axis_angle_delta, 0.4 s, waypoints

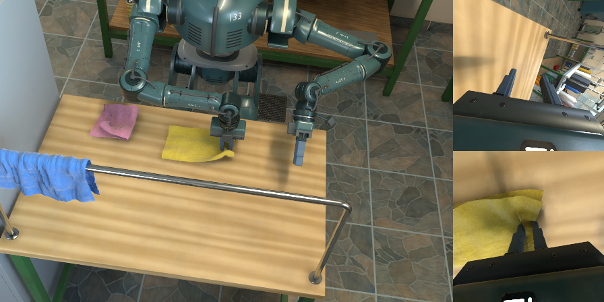R 373 84 814, 1 1 -100, 0 100 1, 17. L 504 305 956, 76 -1 -65, 65 -1 76, 49. Base. Camera 1474 107 2210, -61 -1 -79, -11 99 7

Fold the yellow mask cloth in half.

right position: 0.0 -0.6 -0.3; rotation: -1.00 -0.02 -0.02 0.6; gripper: 0.9
left position: 0.0 0.0 0.0
base: 0.0 0.0 0.0
